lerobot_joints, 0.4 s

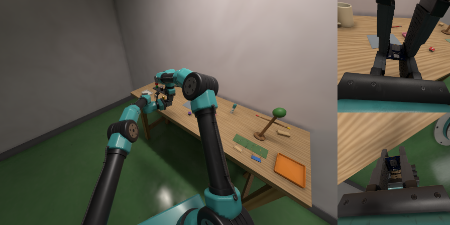R joints -2 46 67 -22 69 -80, 754 -322 157, 0 -1 -100, -100 0 0, 25. L joints -24 83 31 80 62 73, 754 -322 122, 0 -100 2, -100 0 0, 25. Camera 49 -31 660, 71 -28 -65, -37 -93 0
{"right_j1.pos": -2.0, "right_j2.pos": 46.0, "right_j3.pos": 67.0, "right_j4.pos": -22.1, "right_j5.pos": 69.3, "right_j6.pos": -79.6, "right_grip.pos": 27, "left_j1.pos": -23.7, "left_j2.pos": 82.7, "left_j3.pos": 30.8, "left_j4.pos": 80.1, "left_j5.pos": 61.6, "left_j6.pos": 73.3, "left_grip.pos": 27}

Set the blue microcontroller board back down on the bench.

{"right_j1.pos": -2.0, "right_j2.pos": 46.0, "right_j3.pos": 67.0, "right_j4.pos": -22.1, "right_j5.pos": 69.3, "right_j6.pos": -79.6, "right_grip.pos": 0, "left_j1.pos": -23.7, "left_j2.pos": 82.7, "left_j3.pos": 30.8, "left_j4.pos": 80.1, "left_j5.pos": 61.6, "left_j6.pos": 73.3, "left_grip.pos": 47}
